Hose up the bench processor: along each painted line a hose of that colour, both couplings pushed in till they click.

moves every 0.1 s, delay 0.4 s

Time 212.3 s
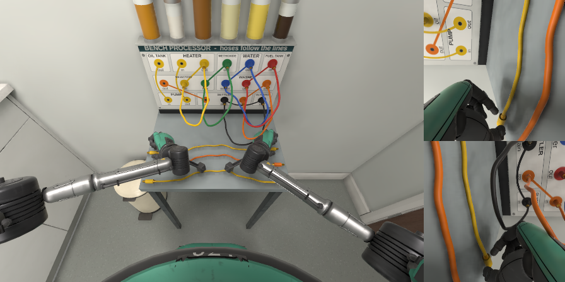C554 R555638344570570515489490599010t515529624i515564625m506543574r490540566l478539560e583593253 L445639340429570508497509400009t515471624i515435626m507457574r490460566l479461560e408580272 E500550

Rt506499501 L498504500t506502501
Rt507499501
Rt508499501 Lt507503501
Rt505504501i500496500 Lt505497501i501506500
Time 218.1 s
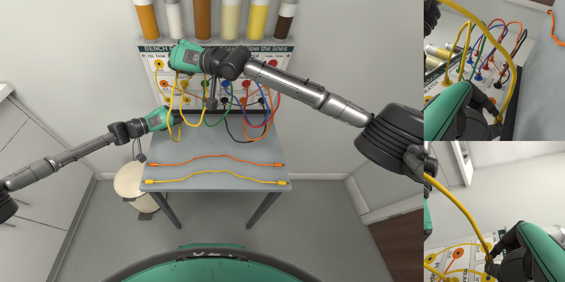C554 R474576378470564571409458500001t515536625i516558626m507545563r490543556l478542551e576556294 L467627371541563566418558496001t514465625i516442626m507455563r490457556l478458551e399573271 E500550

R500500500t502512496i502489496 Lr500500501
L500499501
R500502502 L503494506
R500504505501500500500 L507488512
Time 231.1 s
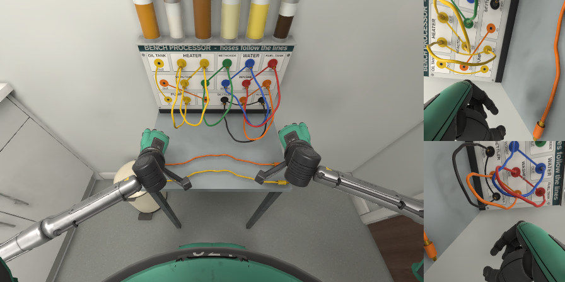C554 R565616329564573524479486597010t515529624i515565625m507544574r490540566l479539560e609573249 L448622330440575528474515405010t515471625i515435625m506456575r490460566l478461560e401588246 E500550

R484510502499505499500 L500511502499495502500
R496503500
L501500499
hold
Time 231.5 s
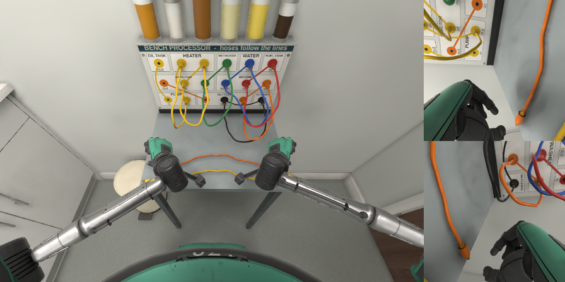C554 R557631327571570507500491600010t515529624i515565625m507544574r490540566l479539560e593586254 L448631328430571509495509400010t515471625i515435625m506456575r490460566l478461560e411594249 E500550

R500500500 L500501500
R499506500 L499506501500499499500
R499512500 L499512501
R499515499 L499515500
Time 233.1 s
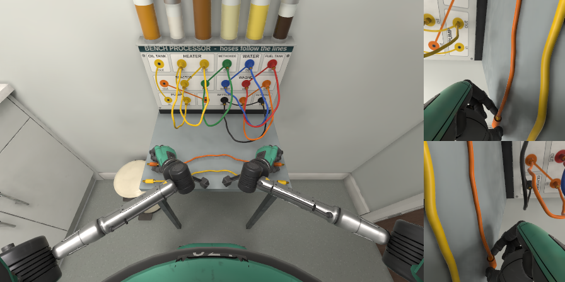C554 R555640328571570506501491600009t511530624i515564625m507544574r490540566l479539560e589589254 L448640329430571508497509400009t511471624i515436625m506456575r490460566l478461560e414595249 E500550

Rt504504501i501495500 Lt505495500i501506500
Rt504506500i501493500 Lt504493500i501509499
Rt504507500i501493500 Li501509499
Rt504507499i501492499 Lt504495500i502510499
Rt504506498i501492497 Lt503498500i501508499
Rt505515495i503483494m500500498r500501498l500500498 Lt504489497i502515495m500500498r500500499l501500499
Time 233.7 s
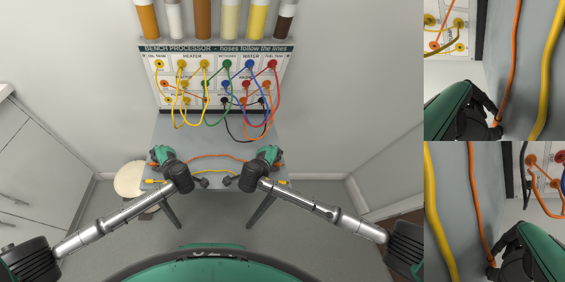C554 R555640328571570506501491600006t511532625i515562626m507544574r490540566l479539560e589589254 L448640329430571509497509400006t511468624i515437627m506457575r490460566l478461560e414595249 E500550

Rt506523491i505475489m500500497r500500497 Lt505481493i504523491m500500497r500500497l501500497
Rt505524490i505472488m500500497r500500497l500500497 Lt506475489i506529486m500500497
Rm500500497r500500497 Lm500500497r500500497l501500497
Rm500500497r500500497l501501498 Lt506476490i506529487m500500497r500500497l501499497
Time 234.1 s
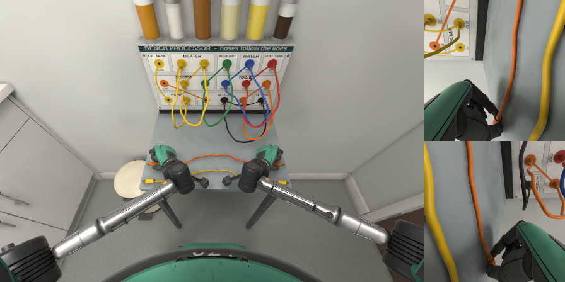C554 R555640328571570506501490600001t512536624i515560626m507544573r490540566l479539559e589589254 L448640329430571509497510401001t512465625i515440627m506457574r490460566l478461560e414595249 E500550

Rm500500497r500500497l501501498 L499505498t505477491m500500497
Rt505522491m500500497r500500497l501501498 Lm500500497r500500497l500500498
Rm500500497l500500498 Lm500500497r500499497l500500498
Rt505521492i505474489m500500497r500501497l500500498
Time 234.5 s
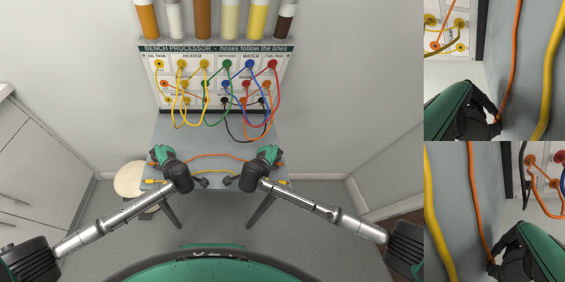C554 R555640328571570506501490600000t512537624i516559626m507544570r490540562l479540556e590589254 L448640329430571509497510401000t512463624i515441627m506456571r490460563l479461557e414595249 E500550

R500499499t504520493i504475490m500500497l500500498 L499500498t505479493i505527489m500500497r500499497l500499498
R501492499t505518493i505476490m500500497l500501498 L499494498t505481493i505526490m500500497l500499498
R500479500i504477491m500501498r499501499e507494504 L500479499i505525490r500499498
R499466500500499501500t504514495i503485494r499501499l500501499e509491506 L501464500500501500500t504485495i503516494m500499498l500499499
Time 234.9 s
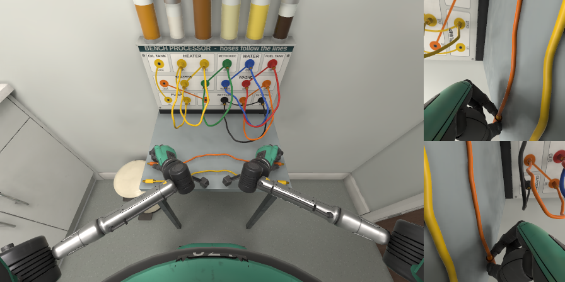C554 R555640328571570506501490599000t512537624i515559626m507544566r490540559l479540553e589589254 L448640329430571509497510401000t512463624i515441627m506456567r490459559l479460553e414595249 E500550

R497455499502495502500t503509498i501490497l500501499e516487503 L502454499501505500500t503490497i502511496m500499498r500499499
R498452498503490503500r500501499 L502452498502510500500r499498499
R497455498504485504500t504509498 L501456498502515500500t503489497
R495463498504482505500t504512497i502488496 L501463498503518500500t503487496i502513496e469482497
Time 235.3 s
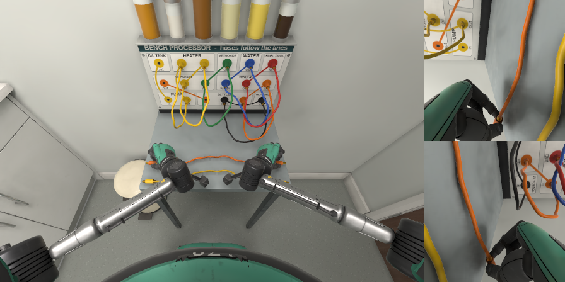C554 R555630327570571507500491600001t512536624i518558626m507545563r490542557l478542551e592587255 L448630328430571509496509400001t512465625i516442626m506455564r490458556l478459551e412594248 E500550

R493471498505481506500t503514496i502487495r500501500 L500472498503519499500t502485495i502515495
R491477498505481506500t502510497i502490497 L499477498503520499500t502489497i501511497
R488482499505481506500t502512496i502489496 L498482498503520499500
R486485500505481505500t502511497i502490497 L497485499504520499500t503488497i502512496
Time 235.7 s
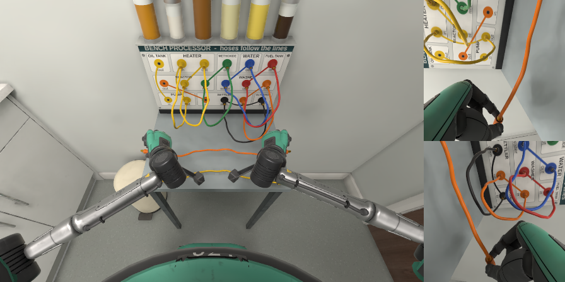C554 R553615327564574522482486597002t513535625i516558626m507545563r490542556l478542551e602580253 L449615328433571524478512403002t513465625i516442626m506455563r490457556l478459551e403589248 E500550

R483488501505481506500 L496488500503519498500t503489497m500500501
R481490502505481506500t502512496i501487496 L496490502503519498500t503488497
R479492503505481506500t503514496i502486495 L495492504503519498500t503486496i502513496
R478494505505481506500t503516495i502484494 L495494504503520498500t503484495i503515495
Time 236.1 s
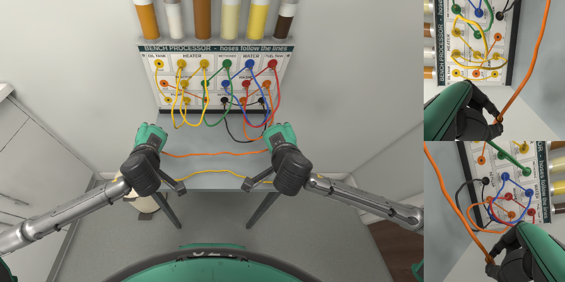C554 R547606327547576545456476587002t513535625i516558626m507545563r490543556l478542551e611571248 L449607328445569547450518415001t512465625i516442627m506455563r490457556l478459551e390579245 E500550

R477496505505481506500t504517494i503483493 L494495505503520498500t503482494i503517494m500500499
R477496506506481506500t504519493i503482493 L494496505502520497500t503481493i503519493
R477498506505481506500 L494498506502519497500t504480493i503520492
R478500507505481506500 L494499506502519497500
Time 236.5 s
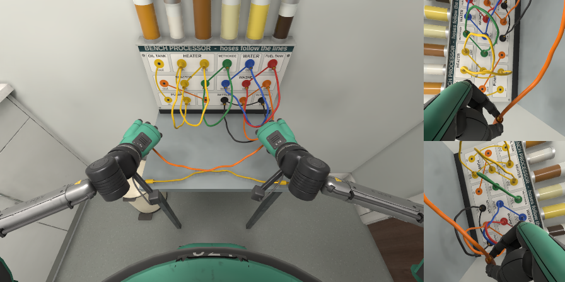C554 R539604329530575558440467573001t512535625i516558626m507545563r490543556l478542551e615565246 L448604330459569560432521430001t512465625i516442627m506455563r490457556l478459551e378563241 E500550

R480503508505481506500 L494501507502520498500
R482506508506480506500 L494502508501520498500t506486496i497515494
R483510509505480506500 L494505509500520499500t508492498i495511496
R485513511505481506500 L495508510499519499500t510492498i497511496m500500501
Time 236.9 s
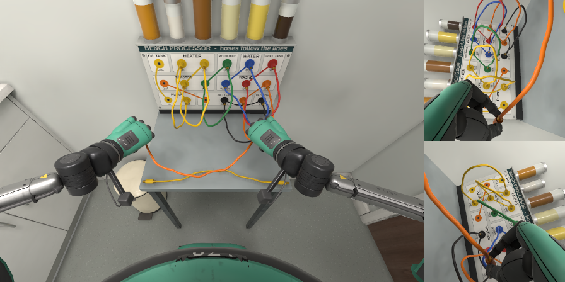C554 R529603332507572569426458552001t512535624i516558626m507545563r490543556l478542551e617563246 L446603333479567571417526451000t510463624i521443627m506455562r490457556l478459551e372548238 E500550

R487514514504484505500 L496508513499516499500t509489497
R487515516503487504500 L497506517499513500500t504486496i502513496
R486513518503489504500t504515495i503485494 L497504519499512501500t501488497i502510497e503505516
R483513526502491503500i503486495 L497503527499510501500t500488496
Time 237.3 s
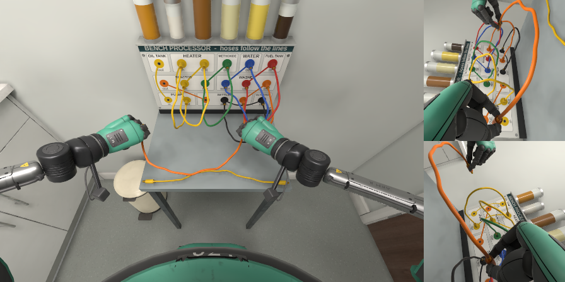C554 R520607336480566573419448525001t512535624i516558626m507545563r490543556l478542551e615566246 L444605337502567574406528478002t515465625i516442627m506455563r490457556l478459551e371543238 E500550

R478513536501493502500t504513496i502487496 L498504535498507501500i502511496
R475511544501495501500t503512496i501489496 L499500544499504500500
R474512546501497501500t504514496i501487495e462516535 L500500546499503500500t501487496i502514496
R475511546501498501500t504515495i502485494e458515533 L500500545t501485495i502515495
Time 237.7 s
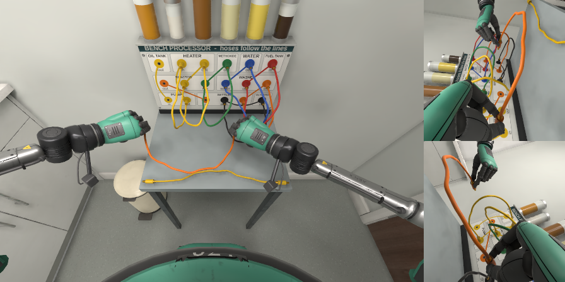C554 R515612343468563571418444513001t512535624i517557626m507545563r490543556l478542551e607576249 L444607344512568572404527491001t515465625i516442627m506455563r490457556l478459551e372546244 E500550

R475510544501498501500t504518494i502484494e456511532 L500499544500502501500t502483494i503517494m500500499
R478508538t504520493i503483493e460506528 L500499539t503482494i503518493
R483507529500499500500e467503522 L500499532t504480493i503520492
R490504518 L500500519500500500500i502519492
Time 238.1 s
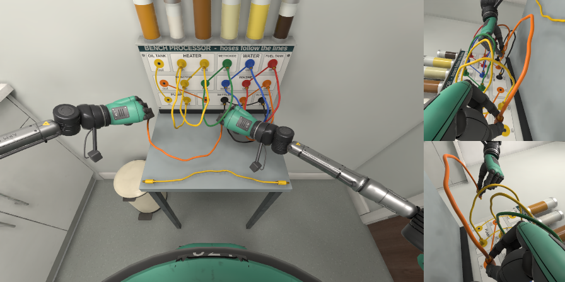C554 R505617361463561570419442507001t512535624i516557626m507545563r490543556l478542551e593582263 L444607362516569570404526496001t513465625i516442627m506455563r490457556l478459551e378553257 E500550

Rt505518494i503484494 L500499508t504486496i500513495
R500499501t505513496i502489496 Lt504490498i499510497
Rt504510497i501493498 Lt504489497
Li500510497m500500501
